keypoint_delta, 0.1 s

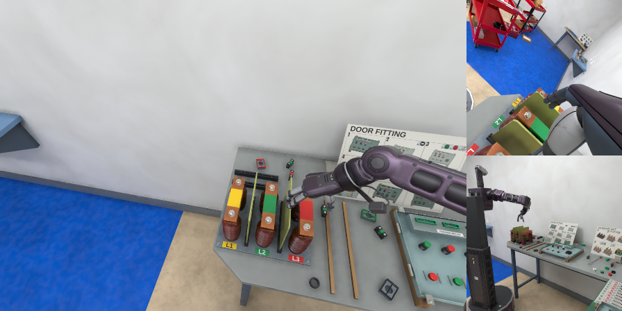R 192 518 284, 0 100 0, -99 0 14, 81, tips 12 -10 103, 20 89 104, 5 89 106, -8 33 55, -18 33 50. Base. Head -9 49. Camera 821, 0 75 66, 100 0 0

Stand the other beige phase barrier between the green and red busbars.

R505500482499500498499500497t500500500i500500500m500500500r500500500l500500500 B500500500
